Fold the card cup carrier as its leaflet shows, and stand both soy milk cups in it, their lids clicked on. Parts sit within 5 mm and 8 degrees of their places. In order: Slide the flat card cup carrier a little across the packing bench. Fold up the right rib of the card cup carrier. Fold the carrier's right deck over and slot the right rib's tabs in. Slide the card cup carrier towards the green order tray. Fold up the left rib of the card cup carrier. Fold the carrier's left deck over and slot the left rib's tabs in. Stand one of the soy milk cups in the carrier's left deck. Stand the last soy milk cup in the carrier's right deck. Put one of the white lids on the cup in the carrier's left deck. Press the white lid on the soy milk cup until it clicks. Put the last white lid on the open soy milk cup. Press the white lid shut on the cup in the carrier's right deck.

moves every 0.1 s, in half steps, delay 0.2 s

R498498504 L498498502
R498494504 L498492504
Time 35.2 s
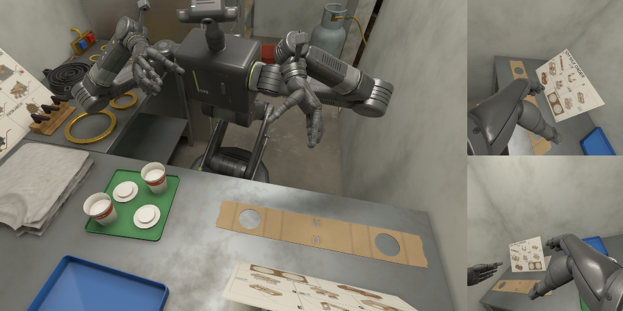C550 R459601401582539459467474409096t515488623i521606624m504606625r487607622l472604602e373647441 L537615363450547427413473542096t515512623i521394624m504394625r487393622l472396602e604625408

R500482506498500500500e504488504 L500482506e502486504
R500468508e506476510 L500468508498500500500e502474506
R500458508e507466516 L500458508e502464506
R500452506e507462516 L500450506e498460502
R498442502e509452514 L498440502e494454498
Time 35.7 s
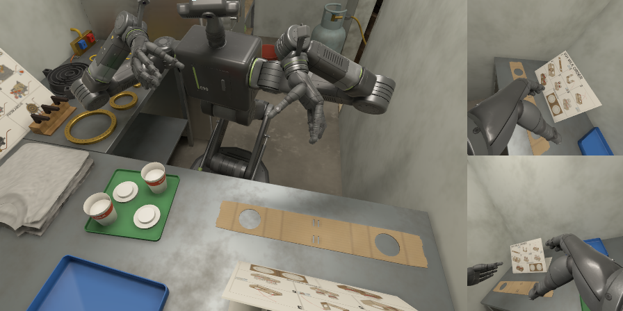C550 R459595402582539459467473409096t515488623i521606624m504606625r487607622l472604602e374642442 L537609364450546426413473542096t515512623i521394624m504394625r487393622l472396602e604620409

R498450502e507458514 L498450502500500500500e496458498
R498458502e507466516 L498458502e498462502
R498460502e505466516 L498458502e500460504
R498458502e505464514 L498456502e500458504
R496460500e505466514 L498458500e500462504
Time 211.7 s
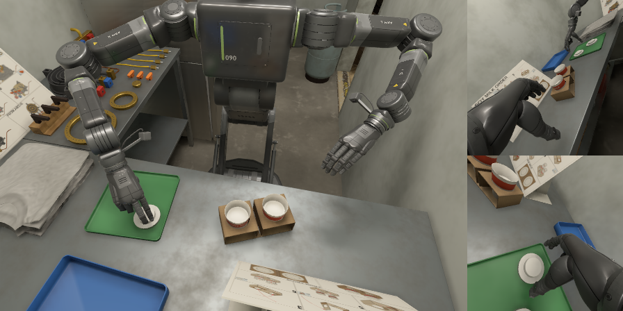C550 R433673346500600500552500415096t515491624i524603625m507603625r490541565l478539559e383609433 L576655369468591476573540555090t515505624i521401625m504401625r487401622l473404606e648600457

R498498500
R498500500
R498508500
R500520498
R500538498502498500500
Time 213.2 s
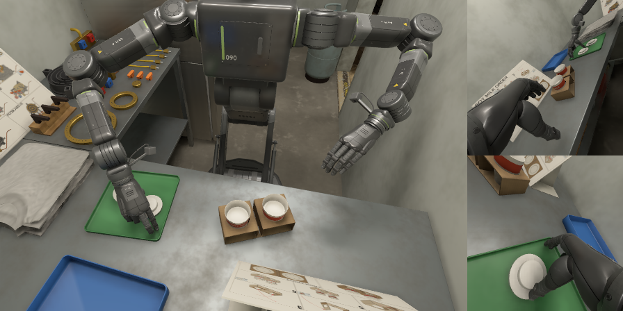C550 R433688345499600501553501415096t514487623i524603625m507603625r490541565l478539559e386616430 L576655370468591476573541555090t515505624i521401625m504401625r487401622l473404606e648600457

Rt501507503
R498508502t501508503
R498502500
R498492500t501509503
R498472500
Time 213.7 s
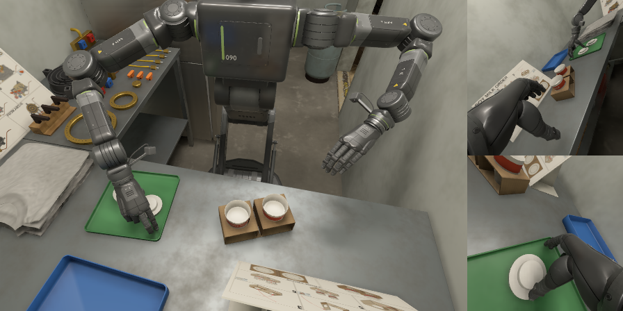C550 R433688345499600501552501415096t515488623i524603625m507603625r490541565l478539559e386616430 L576655370468591476573541555090t515505624i521401625m504401625r487401622l473404606e648600457

R498450500
R498432500t500499500e489468507
R500424502t500495499
R499416506
R499424512t500497499
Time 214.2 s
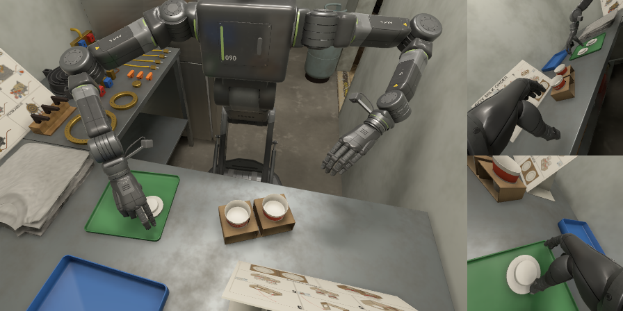C550 R433676345500600500552500415093t516495625i524603625m507603625r490541565l478539559e383610432 L576655369468591476573540555090t515505624i521401625m504401625r487401622l473404606e648600457

R498442522
R499468530500502500500
R499506532
R499538528
R500550520
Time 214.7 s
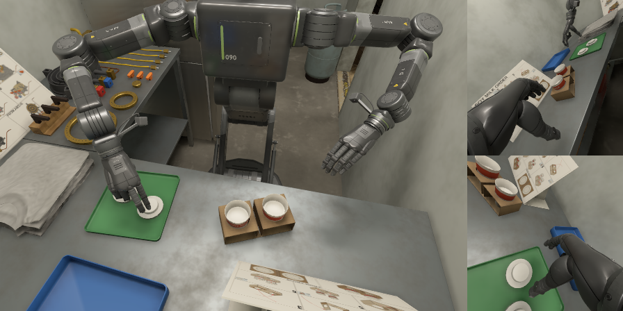C550 R433662351500600499552500414096t515491624i524603625m507603625r490541565l478539559e380605438 L576655369468591476573541555090t515505624i521401625m504401625r487401622l473404606e648600457

R499548514
R499534506
R498518502
R500506500
hold
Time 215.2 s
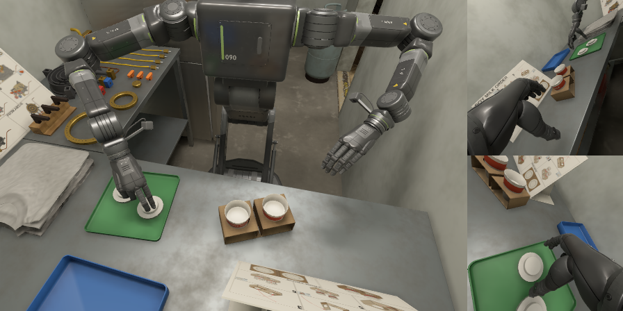C550 R433673355500600500552500414096t515491624i524603625m507603625r490541565l478539559e380608440 L576655369468591476573540555090t515505624i521401625m504401625r487401622l473404606e648600457

R500500500
hold
R500502500
R502508496502502500500
R503518494
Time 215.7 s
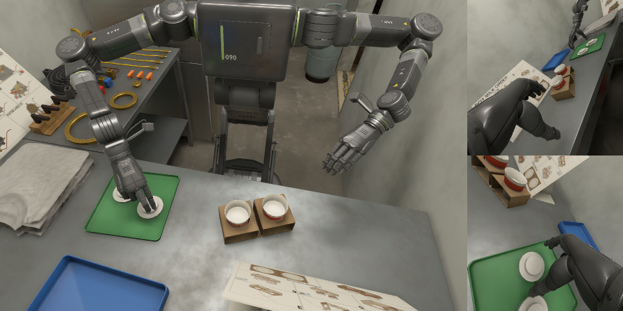C550 R433673355500600500552500414096t515491624i524603625m507603625r490541565l478539559e380608440 L576655369468591476573540555090t515505624i521401625m504401625r487401622l473404606e648600457

R503538494e507510487
R503554494e509518487
R502556496e509520489
R500550500
R498534500
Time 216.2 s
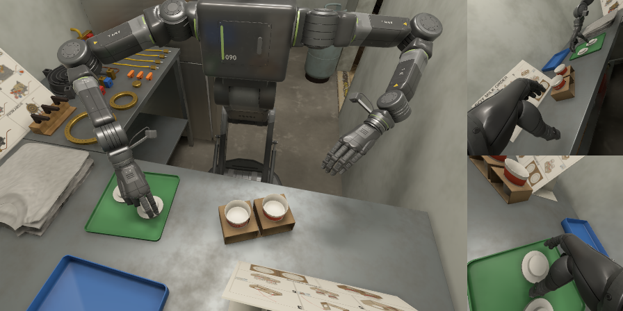C550 R434683354500600501551501414096t515491624i524603625m507603625r490541565l478539559e382612437 L576655369468591476573540555090t515505624i521401625m504401625r487401622l473404606e648600457

R498518500
hold
Rm499500501
hold
hold
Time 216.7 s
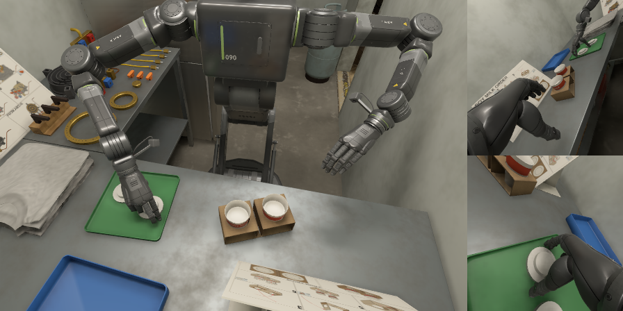C550 R434689354500600500551500414096t515491624i524603625m507603624r490541565l478539559e383614436 L576655370468591476573541555090t515505624i521401625m504401625r487401622l473404606e648600457

R498504500502502500500t500507500i500496500m500494500
hold
R498504500502500500500t499506500i500496499
Rt499506500i500496500m500494501
Rt500507500i500495500m500494501
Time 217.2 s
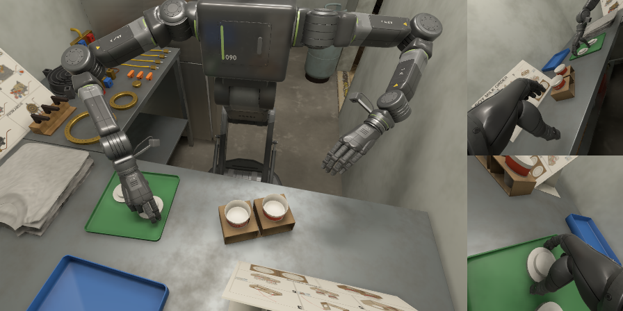C550 R434689354500600500551499414087t516497624i524598626m507600624r490541565l478539559e383614437 L576655370468591476573541555090t515505624i521401625m504401625r487401622l473404606e648600457

Ri500494500m500494501
Rt500507500m500494500
Rt500501500i500501500
Rm500494500
Rt500505501i499496501m500498501
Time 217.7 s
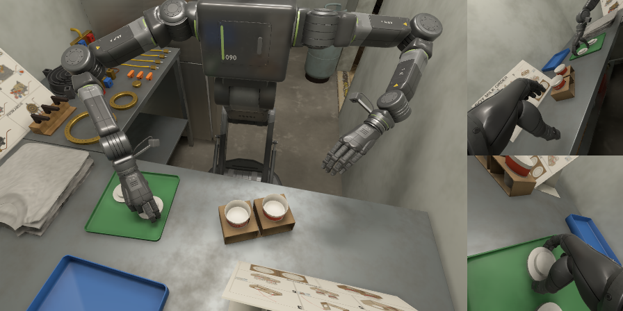C550 R434689353501600499551499414077t515502624i524594625m507596625r490541565l478539559e383614437 L576655370468591476573541555090t515505624i521401625m504401625r487401622l473404606e648600457

Rt500510501i499493501m500496501r500500499l501500499
Rt500515500i499492500m500494500r500500497l501500497
R498502502m500493500
R498496500t501514500r500500497l501500497
R498480500i500492501r500500497
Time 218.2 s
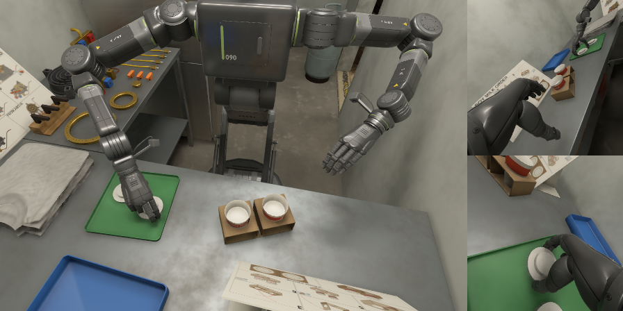C550 R434689354501600500551499414076t515503624i524593625m507595625r490541563l479539557e383614437 L576655370468591476573541555090t515505624i521401625m504401625r487401622l473404606e648600457

R498456500l500500498
R500434500r500500497l500500498
R500420500
R512414497r500501497l500501498
R530418495
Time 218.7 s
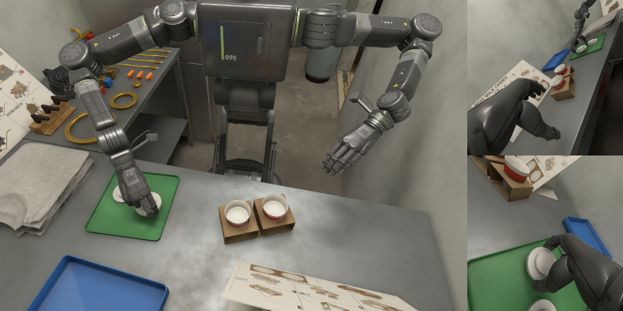C550 R434678354500600500551500414075t515504624i524593625m507595625r490540559l479539554e381610438 L576655369468591476573540555090t515505624i521401625m504401625r487401622l473404606e648600457

R560434492e509482469
R587456489r499501499l500501499e521492448
R607476487500498500500
R617492488
R621498488500498500500
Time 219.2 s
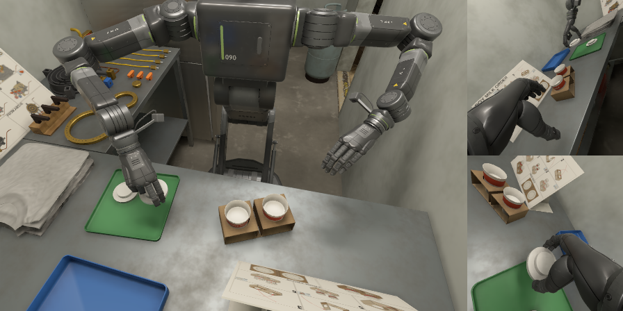C550 R449662352500600500551500414075t515504624i525593625m507595625r490542557l478541552e385607428 L576655370468591476573540555090t515505624i521401625m504401625r487401622l473404606e648600457

R619500488500498500500
R621500488e570514421
R619500488500498500500
R619498488500496500500
R617498488
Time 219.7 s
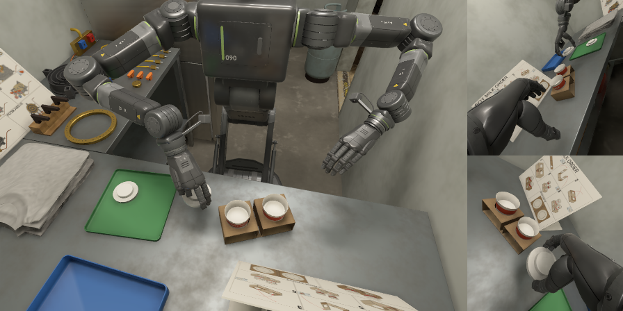C550 R481661349500600501552501415075t515504624i525593625m507595625r490542557l478541552e402611407 L576655369468591476573540555090t515505624i521401625m504401625r487401622l473404606e648600457

R617498488e595508442
R619498488498498498500e601504448
R617498488e602502456
R607498489500498500500
R586498493500498500500
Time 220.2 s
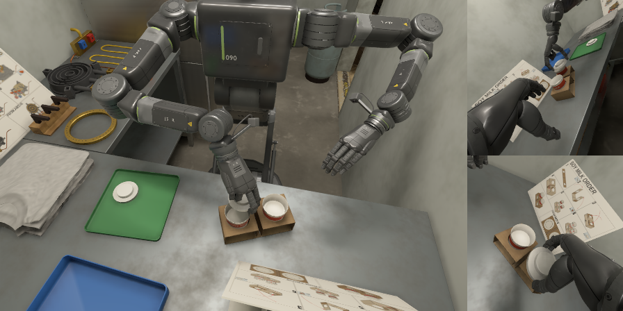C550 R514661345500600501554500416075t515504624i525593625m507595625r490542557l478541552e429614392 L576655369468591476573540555090t515505624i521401625m504401625r487401622l473404606e648600457

R556498496
R526498499
R506498499
hold
R498498500
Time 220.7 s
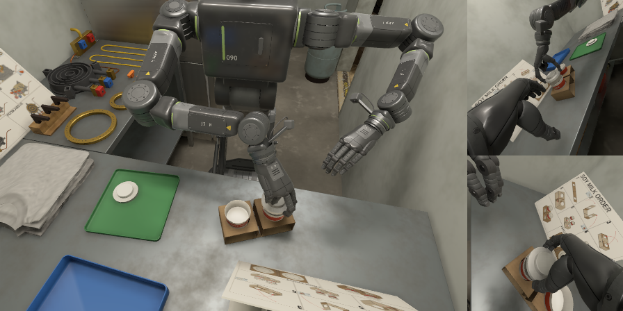C550 R531661344500600501555501417075t515504624i525593625m507595625r490542557l478541552e441614389 L576655369468591476573541555090t515505624i521401625m504401625r487401622l473404606e648600456

hold
R500500500
R500504500
R498512500
R498522500
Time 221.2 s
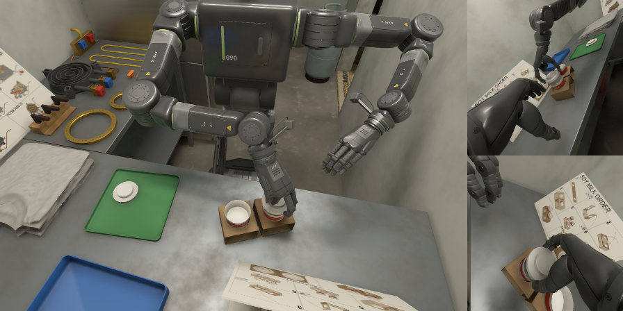C550 R531661344500600501555500417075t515504624i525593625m507595625r490542557l478541552e442614389 L576655369468591476573541555090t515505624i521401625m504401625r487401622l473404606e648600457

R496528500
R498524500
R498518500
R498510500
hold
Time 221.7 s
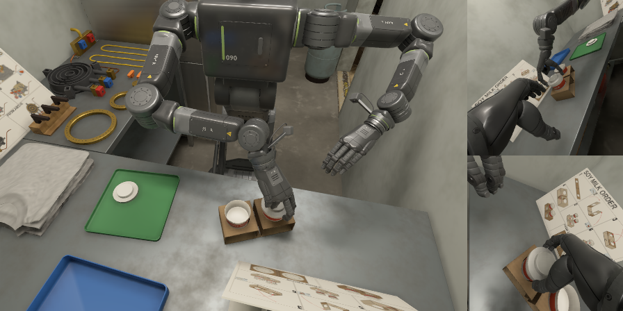C550 R531667343500600501555500417075t515504624i524593625m507595625r490542557l478541552e442618390 L576655369468591476573541555090t515505624i521401625m504401625r487401622l473404606e648600457

hold
hold
Rt501510500i499496500m500495500r500501499
Rt500503500i500499500m500498500
Rt500499500i500501500m500501500r500499500
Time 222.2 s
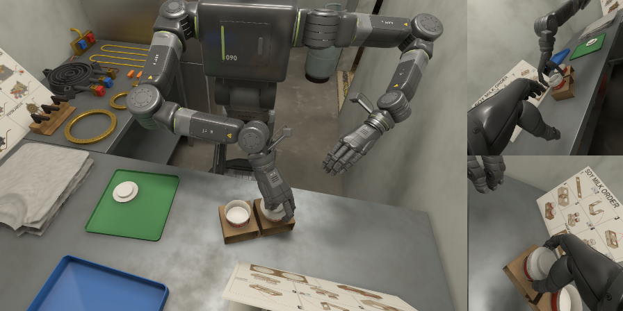C550 R531668343500600501555501417075t515504624i525592625m506595625r490542557l478541552e442618390 L576655369468591476573541555090t515505624i521401625m504401625r487401622l473404606e648600457

Rt500499500i500501500r500499500
R498500502t500499500i500502500m500502500
Rt500498500i500503500m500503500
Rt500493500i500505500m500506500r500500502l500499501
Rt500492500i499505500r500499504l500499504
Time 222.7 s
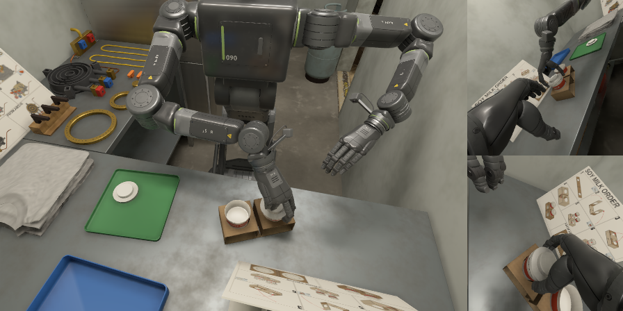C550 R531668343500600501555501417079t515502624i525594625m506597625r490542556l478541551e442618390 L576655369468591476573541555090t515505624i521401625m504401625r487401622l473404606e648600457

Rm500502500l500499503
Rm500499500r500499506l501499505
Rl501499504
R498494500r500500504l501500504
R498490500r500500502l500500502
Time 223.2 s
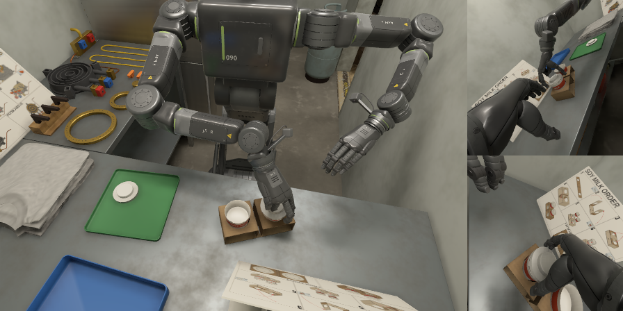C550 R531668344500600501555500417092t514493624i524600625m506601625r490540563l478539557e442618390 L576655369468591476573541555090t515505624i521401625m504401625r487401622l473404606e648600457

R498482500r500500502
R496478500r500500501
R496482500
R496490500
R498494500
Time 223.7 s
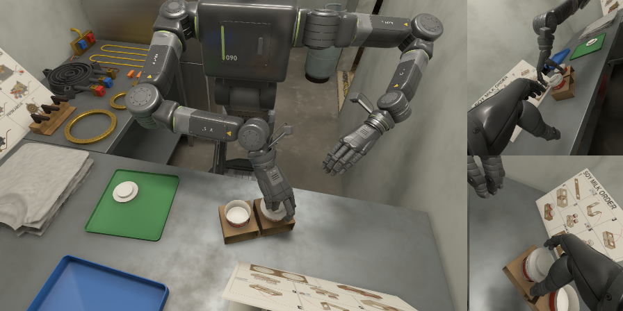C550 R531665343500600501555500417092t514493624i524600625m506600625r490540566l478539559e442616389 L576655369468591476573541555090t515505624i521401625m504401625r487401622l473404606e648600457

hold
hold
hold
hold
hold
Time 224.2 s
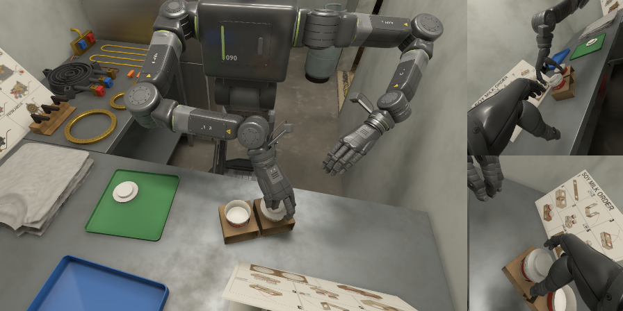C550 R531664343500600501555500417092t514493624i524600625m506600625r490540566l478539559e442616389 L576655369468591476573541555090t515505624i521401625m504401625r487401622l473404606e648600457

R496500502
hold
hold
hold
Rt501507500i500494500m500494500
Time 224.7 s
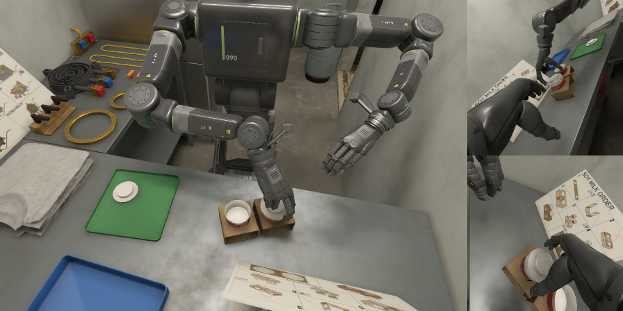C550 R531664344500600501555500417092t514493624i524600625m506600625r490540566l478539559e441616389 L576655369468591476573541555090t515505624i521401625m504401625r487401622l473404606e648600457

Rt501513500i500488500m500488500
Rt500513500i500488500m500488500
Rt500511500i500489500m500488500
Rt500510500i500495500m500495500r500500499l501500499
Rt500502500i500499500m500499500r500500501l501500500
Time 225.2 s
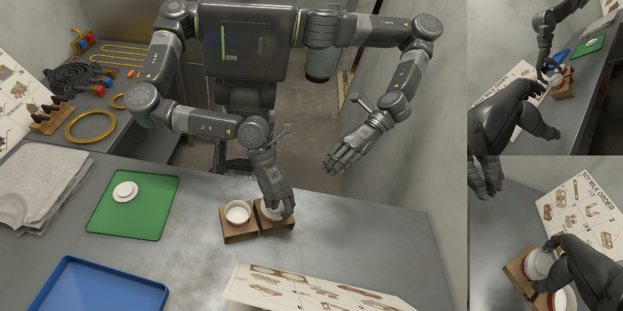C550 R531664344500600501555500417067t515506624i524587625m506588625r490540566l478539559e441616389 L576655369468591476573541555090t515505624i521401625m504401625r487401622l473404606e648600457

Rt500502500i500499500m500499500r500500501
Rt500509500i500495500m500495500r500500499l500500499
Rt501515499i499492500m500491499r500500497l500500497
hold
Rt501507499i500497499m500496499r500500497l501500497
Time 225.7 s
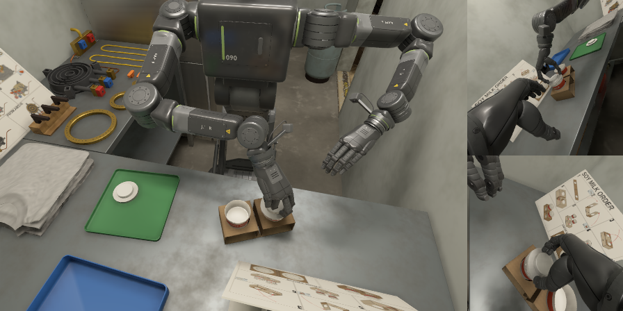C550 R531664344500600501555500417053t515514624i524581625m506583625r490540565l479539559e441616389 L576655369468591476573541555090t515505624i521401625m504401625r487401622l473404606e648600457

R498506500t500505500i500496500m500495500r500500497
R498512500t500503500m500496500r500500497l500501498
R498520502t500502500i500498500m500497500r500501498e502504502
R496530502t500502500m500498500
R496540502t500501500i501500500m500499500r500501500l500500501
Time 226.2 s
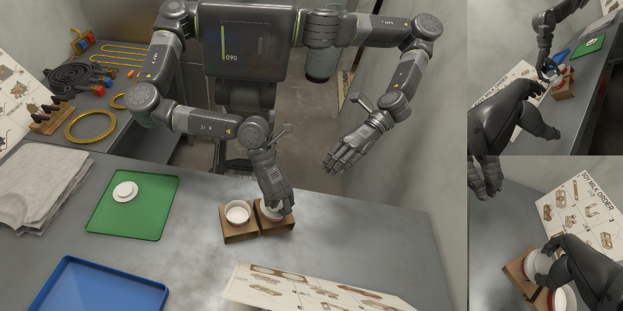C550 R531664343501600500555500417045t515517624i523577626m506578625r490540561l479540555e441616389 L576655369468591476573541555090t515505624i521401625m504401625r487401622l473404606e648600456

R496546502r500500501
R494550503t500501500i500501500r500500502l500500502
R494552503r500500502
Rr500500502l501499502
Rr500500502
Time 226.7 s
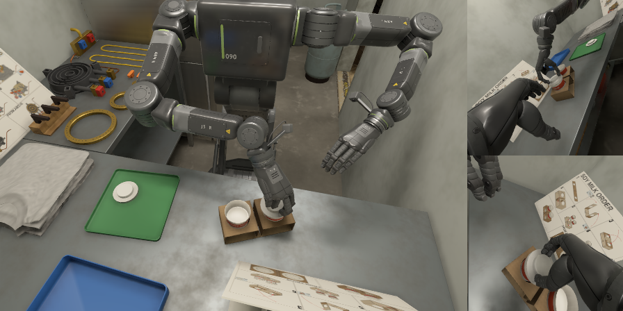C550 R531665343502600499555498417047t514515624i523576624m506578625r490541562l478540556e442616389 L576655370468591475573541555090t515505624i521401625m504401625r487401622l473404606e648600456

R498502496500500500500
Rl500500501
R500504496
hold
hold
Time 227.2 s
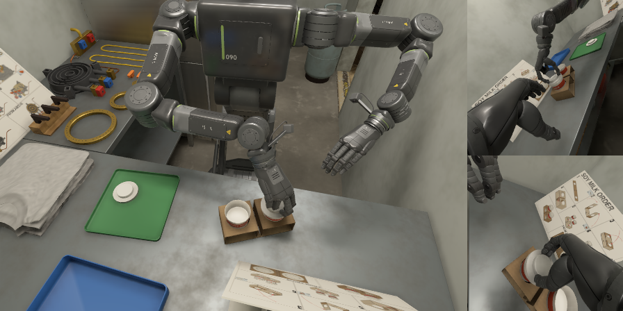C550 R532664343502600500555500417049t515514624i523577625m506578625r491541564l479539558e442616389 L576655369468591476573541555090t515505624i521401625m504401625r487401622l473404606e648600456

R496504500
R498502498
R498500498
R496500500t500501500r500500501
R492502505498500500500
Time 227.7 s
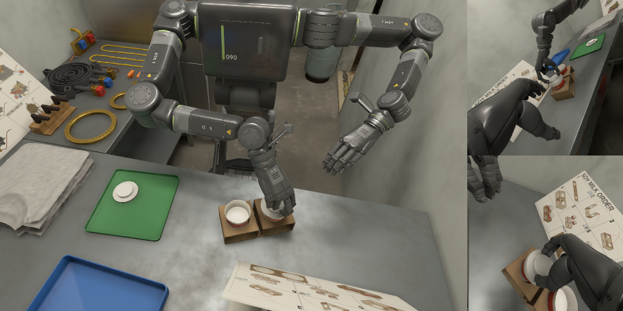C550 R532664343501600500555499417048t515515624i523577625m506578625r490541564l479539558e442616389 L576655369468591476573541555090t515505624i521401625m504401625r487401622l473404606e648600457

R493502507498498502500
hold
hold
hold
Rt500505500i500498500m500497500
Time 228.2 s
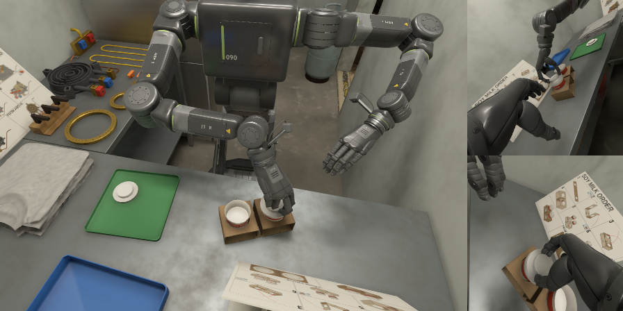C550 R531664344500600499556499417048t515515624i523577625m506579625r491541565l479539558e441616389 L576655369468591476573541555090t515505624i521401625m504401625r487401622l473404606e648600456

Rt501508500i500497500m500496500r499500497l500501498
R496502502
R498502504t500506499i500496500m500495499r500500497l501500498
R500502504r500500497l500501498
R500502504l500501498
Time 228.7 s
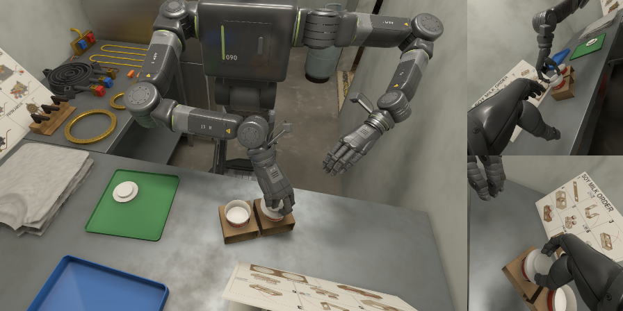C550 R531664344500600499556499417046t516517624i524577625m506579625r490541562l478540556e441616389 L576655369468591476573541555090t515505624i521401625m504401625r487401622l473404606e648600456

R500502504
Rt500507500r500501498l500500498
hold
hold
Rt500504500i500498500m500497500
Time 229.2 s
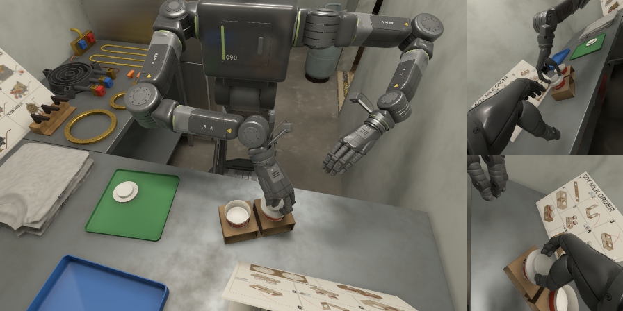C550 R531665344500600499556499417045t515517624i524576625m506578625r490541559l478541553e441617389 L576655369468591476573541555090t515505624i521401625m504401625r487401622l473404606e648600456

Rt500500499i500501500m500499500r500499501l500500501
Rt500499499m500501500
Rt500498500i500502500m500502500r500500501
Rt500498500i500503500m500503500
Rt500497500i500503500m500503500
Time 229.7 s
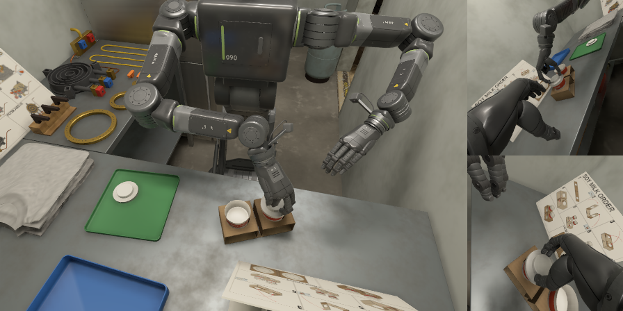C550 R531665344500600499556499417048t515515624i524577625m506579625r490541559l478541554e441617389 L576655369468591476573541555090t515505624i521401625m504401625r487401622l473404606e648600456

Rt500497500i500504500r500500502l500500501
Rr500499503l500500502
Rr500498503
Rr500499503l500500502
R496498500
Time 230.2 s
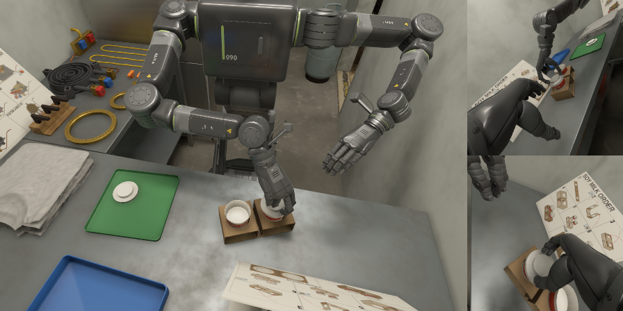C550 R531665344500600499556499417055t515512624i524582625m507582625r490540562l478541555e441617389 L576655369468591476573541555090t515505624i521401625m504401625r487401622l473404606e648600456

Rr500501503l501499503
R494500501
R494502501l501499502
R494504501
R496506500
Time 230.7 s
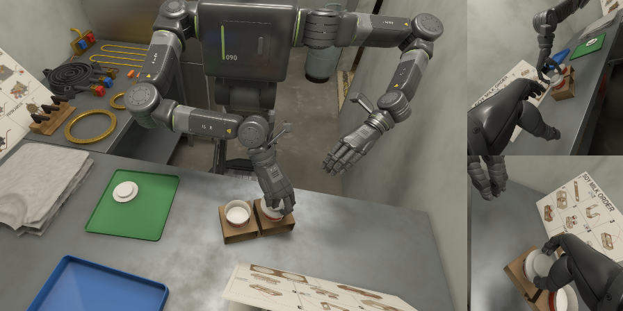C550 R531665344500600499556499417056t515511624i524582625m507582625r490540566l479540559e441617390 L576655369468591476573541555090t515505624i521401625m504401625r487401622l473404606e648600456

R496512500
R496518500
R496526502
R496532502m500501501
R496538502i500501500
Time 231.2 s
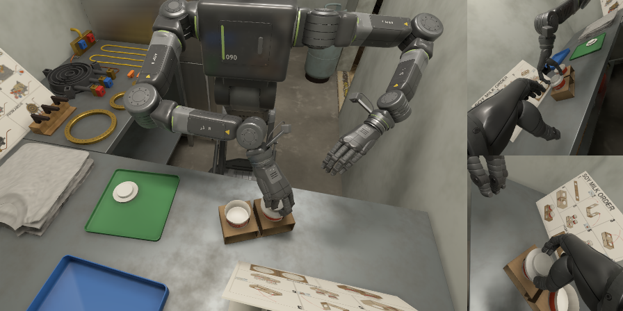C550 R531666344501600498556498417056t515511624i524582625m506582625r490540566l479539559e441618390 L576655370468591476573541555090t515505624i521401625m504401625r487401622l473404606e648600456

R496540500
R494542501i500502501
Rt502502501m500503502
Ri500503501
Rt502503501i500504501
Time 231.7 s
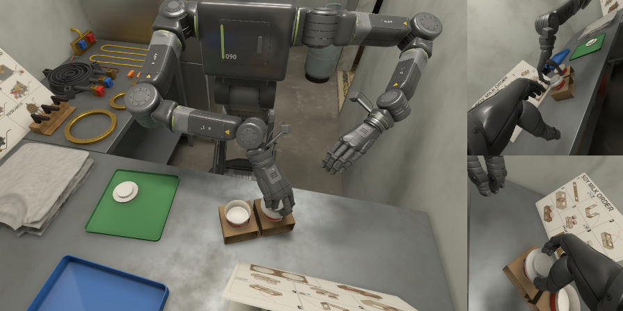C550 R531666344502600497556497417056t514510624i523581625m506581624r490540566l479539559e441618390 L576655370468591475573541555090t515505624i521401625m504401625r487401622l473404606e648600456

Rm501504502
R494534503
R494522503t503504501i501505501m501505502
R494508503
R494496503e500488496
R496492500
Rt500503499i500501499m500498499
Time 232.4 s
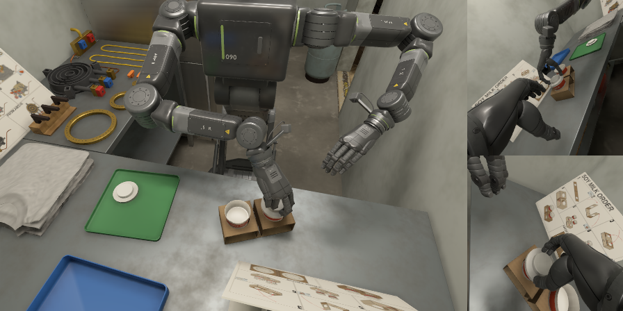C550 R531666344501600499556498417056t516513625i524584626m507583626r490540566l479539559e441617390 L576655369468591476573541555090t515505624i521401625m504401625r487401622l473404606e648600456

Rt499508499i499497499m499493498r500500498l500500498
Rt499513498i499493499m499491498r500500497
Rt499494500i500498500m500501500r500500501l500500501
R498498500t499491500r500500502
Rt499490500m500502500
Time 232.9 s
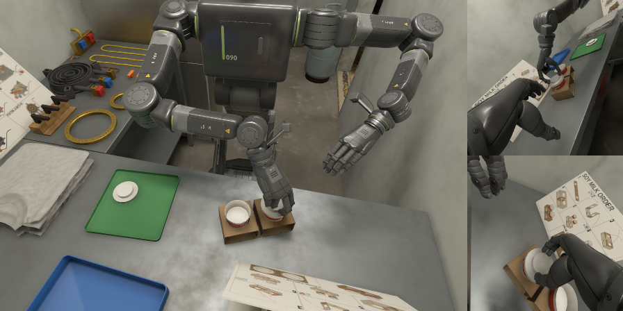C550 R530665344500600499556499417046t516520624i523581625m506581625r490540564l479539558e440616390 L576655369468591476573541555090t515505624i521401625m504401625r487401622l473404606e648600457

Rt500496500m500501500
Rt500498500i500502500m500502500
R498492502t500494500i500507500m500507500
R496482502t500489500i500512500m500512500
R480474504500502500500t500484500i500514500m500516500
